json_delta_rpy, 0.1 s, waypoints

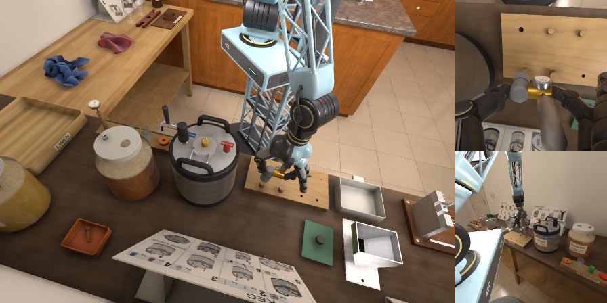R 297 515 137, 7 -7 -100, -74 67 -10, 56, tips 0 -41 175, 30 108 170, 0 39 177, -30 99 175. Base. Camera 665 782 763, -34 -51 -79, -88 47 7

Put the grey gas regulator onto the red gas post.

{"arm": {"position": {"x": 0.1, "y": -0.3, "z": 74.0}, "rotation": {"roll": -0.2, "pitch": 0.1, "yaw": -0.1}, "grip": 0.28, "thumb": {"thumb_x": 0.0, "thumb_y": 40.4, "thumb_z": -14.7}, "index": {"index_x": 0.0, "index_y": 0.3, "index_z": 0.1}, "middle": {"middle_x": 0.0, "middle_y": -58.2, "middle_z": -28.0}, "ring": {"ring_x": 0.0, "ring_y": -0.3, "ring_z": 0.2}}, "base": {"forward": 0.7, "left": 0.1, "turn_left": 0.0}}
